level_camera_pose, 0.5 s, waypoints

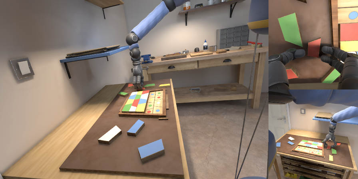R -7 347 1045, 0 100 0, -30 0 -95, 47, tips 0 -35 159, 15 34 160, -15 34 160. Base. Camera 388, -5 32 94, 99 16 0
R498587511500600500470500405047t500500500i500500500m500500500 B500500500

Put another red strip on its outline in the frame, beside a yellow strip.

R500590510500600500467500406042t500502499i500496499m500496499 B500500499
